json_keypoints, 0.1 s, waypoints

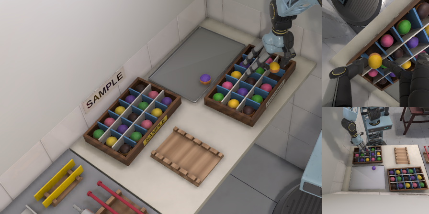R 437 -234 104, 5 3 -100, 79 61 6, 37, tips 0 -33 176, 30 116 165, 0 28 178, -30 111 168. Base. Camera 39 1065 1508, 39 -51 -77, -87 -48 -13
{"arm": {"points": [431.9, -237.5, 223.9, 414.7, -251.0, 102.5, 460.3, -216.1, 105.7], "thumb": [0.0, -32.6, 175.8], "index": [30.3, 116.0, 164.5], "middle": [0.0, 28.2, 177.6], "ring": [-30.3, 110.8, 167.7]}, "base": [0.0, 0.0, 0.000]}

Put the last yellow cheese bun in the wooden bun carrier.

{"arm": {"points": [429.2, -236.9, 216.8, 416.8, -245.9, 95.8, 451.2, -219.4, 98.1], "thumb": [0.0, -30.8, 175.2], "index": [30.3, 116.9, 163.2], "middle": [0.0, 24.7, 176.6], "ring": [-30.3, 110.7, 167.8]}, "base": [-0.2, 0.0, -0.001]}
